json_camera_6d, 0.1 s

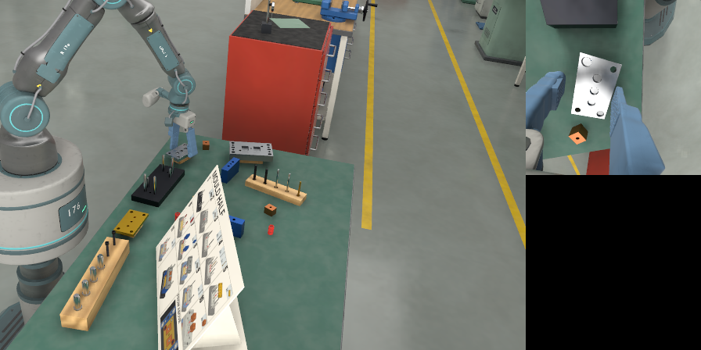R -306 -102 1756, -18 80 57, -81 -45 37, 71. Base. Camera 924, 11 -84 -53
{"arm": {"position": [-0.306, -0.102, 1.756], "rotation": [-0.555, 0.392, -0.733, -0.811, -0.450, 0.373], "gripper": 0.071}, "base": [0.000, 0.000, 0.000]}

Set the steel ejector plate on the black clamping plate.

{"arm": {"position": [-0.307, -0.095, 1.760], "rotation": [-0.556, 0.394, -0.732, -0.811, -0.450, 0.374], "gripper": 0.071}, "base": [0.000, 0.000, 0.000]}
